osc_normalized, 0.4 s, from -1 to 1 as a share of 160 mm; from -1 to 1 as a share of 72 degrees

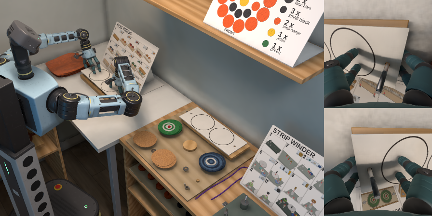R 524 -86 57, 10 27 -96, 24 93 28, 77, tips 19 -47 131, 19 46 131, -19 46 131, -19 -48 131. L 595 174 55, -5 -33 -94, 25 91 -33, 76, tips 19 47 131, 19 -45 131, -19 -45 131, -19 47 131. Base. Camera -671 -1247 1257, 63 45 -63, 59 -81 1

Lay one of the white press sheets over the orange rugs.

[-0.018, -0.082, -0.021, 0.000, 0.000, 0.000, -0.45, 0.000, -0.015, 0.000, 0.000, 0.007, 0.000, 0.000, 0.018, 0.000, 0.000, -0.018, 0.000, 0.026, 0.083, -0.020, 0.000, 0.000, 0.000, -0.45, 0.000, 0.015, -0.002, 0.000, -0.012, 0.000, 0.000, -0.012, 0.000, 0.000, 0.017, 0.000, 0.000, 0.000, 0.000]
